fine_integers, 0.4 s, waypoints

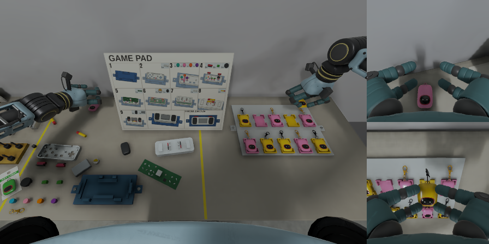R 514 -442 859, 0 0 -100, 0 -100 0, 22, tips 18 -20 107, 19 19 107, -19 18 107, -19 -18 107. L 598 376 844, 82 -22 -52, -26 -97 0, 37, tips 18 27 111, 19 -27 111, -19 -27 111, -19 27 111. Base. Head 0 56. Camera 124 0 1321, 56 0 -83, 0 -100 0
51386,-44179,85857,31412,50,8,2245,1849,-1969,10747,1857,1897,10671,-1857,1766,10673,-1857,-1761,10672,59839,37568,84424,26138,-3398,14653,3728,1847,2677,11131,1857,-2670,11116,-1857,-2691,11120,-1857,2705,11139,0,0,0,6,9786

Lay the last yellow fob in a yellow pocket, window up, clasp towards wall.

50429,-44026,81740,31435,58,-47,754,1849,-1069,10156,1857,296,9363,-1857,572,10040,-1857,-458,9574,59838,37535,84442,26163,-3420,14665,3746,1847,2692,11136,1857,-2695,11125,-1857,-2739,11130,-1857,2738,11118,5,31,1,-10,9774
